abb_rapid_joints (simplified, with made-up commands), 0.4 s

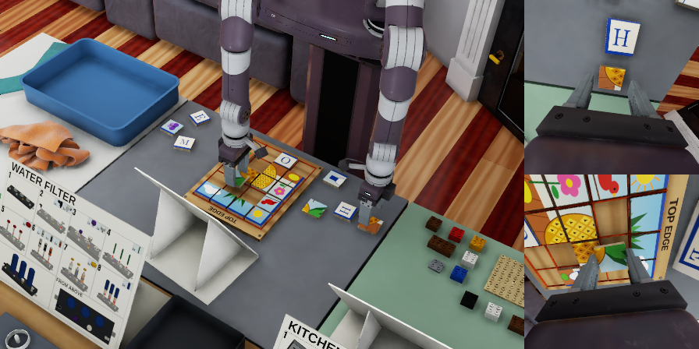R joints -24 89 -12 100 21 3 90, 401 -32 56, 0 2 -100, 100 5 0, 50. L joints 29 57 50 79 -4 -6 65, 309 324 52, 0 -1 -100, -100 -1 0, 62. Torso joints 839. Base. Camera 1512 750 1389, -60 -38 -70, -56 83 3
T_ROB_R: MoveAbsJ [-24.0,88.8,-11.9,99.9,21.3,2.9,89.7], v10, fine, tool0;
T_ROB_R: g_MoveTo 50.1;
T_ROB_L: MoveAbsJ [28.8,56.8,50.2,78.6,-3.7,-5.5,65.3], v10, fine, tool0;
T_ROB_L: g_MoveTo 62.0;
Set_torso [839.0];
Set_base [0.0,0.0,0.0];

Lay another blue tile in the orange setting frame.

T_ROB_R: MoveAbsJ [-24.8,73.0,10.4,90.0,-0.7,6.2,115.6], v300, fine, tool0;
T_ROB_R: g_MoveTo 46.1;
T_ROB_L: MoveAbsJ [29.6,53.1,46.8,86.4,0.1,-6.3,62.2], v80, fine, tool0;
Set_torso [810.9];
Set_base [-0.1,0.0,0.0];
